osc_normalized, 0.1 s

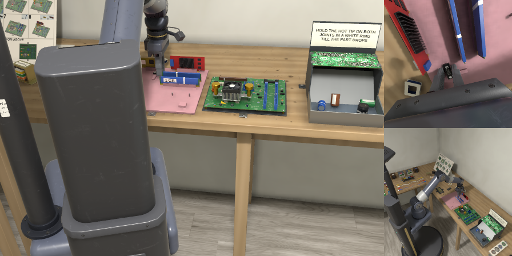R 625 -154 824, 0 0 -100, -94 34 0, 21. Base. Camera -712 -55 1469, 82 -12 -55, -17 -98 -3

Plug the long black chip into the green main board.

[0.000, 0.000, 0.000, 0.000, 0.000, 0.000, 0.86, 0.000, 0.000, 0.000]
